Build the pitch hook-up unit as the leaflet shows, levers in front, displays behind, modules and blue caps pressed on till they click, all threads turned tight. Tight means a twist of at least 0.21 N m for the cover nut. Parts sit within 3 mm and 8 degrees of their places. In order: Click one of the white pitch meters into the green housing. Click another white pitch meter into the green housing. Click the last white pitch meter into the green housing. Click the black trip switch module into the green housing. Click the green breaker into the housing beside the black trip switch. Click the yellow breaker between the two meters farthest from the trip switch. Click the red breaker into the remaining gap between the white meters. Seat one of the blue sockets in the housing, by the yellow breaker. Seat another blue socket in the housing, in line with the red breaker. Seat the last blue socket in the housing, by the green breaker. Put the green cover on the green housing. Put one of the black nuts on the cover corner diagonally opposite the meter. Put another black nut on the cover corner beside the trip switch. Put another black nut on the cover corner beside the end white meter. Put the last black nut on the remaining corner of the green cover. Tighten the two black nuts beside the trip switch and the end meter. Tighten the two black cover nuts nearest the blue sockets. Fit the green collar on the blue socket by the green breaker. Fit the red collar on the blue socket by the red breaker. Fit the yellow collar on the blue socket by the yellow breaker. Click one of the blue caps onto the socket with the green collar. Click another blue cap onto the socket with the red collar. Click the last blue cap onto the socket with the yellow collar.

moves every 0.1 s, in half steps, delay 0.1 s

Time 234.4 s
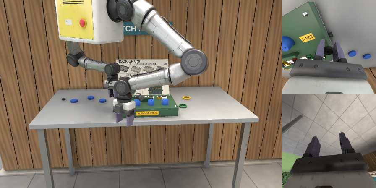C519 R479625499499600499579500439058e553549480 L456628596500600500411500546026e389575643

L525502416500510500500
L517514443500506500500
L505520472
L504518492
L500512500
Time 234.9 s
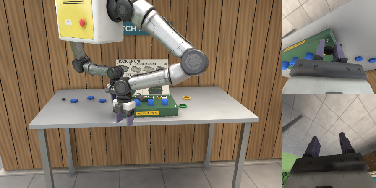C519 R479625498499600499579500439058e553549480 L462630577500600500414500552026e400582631

L500506500
hold
hold
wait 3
L500504500
L502510499
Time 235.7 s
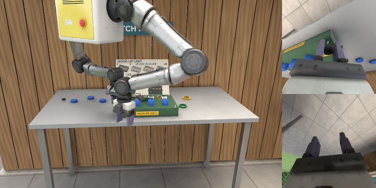C519 R479625499499600499579500439058e553549480 L462631576500600500414500552026e400582630

L502518499
L502524499
L500526500
L500524500
L502518499e506500500
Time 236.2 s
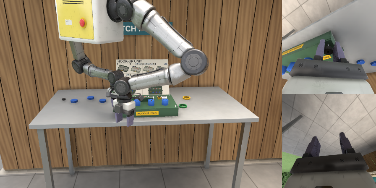C519 R479625499499600499579500439058e553549480 L462637576500600500414500552026e400582629

L502512499
hold
hold
hold
L500500500500500500512
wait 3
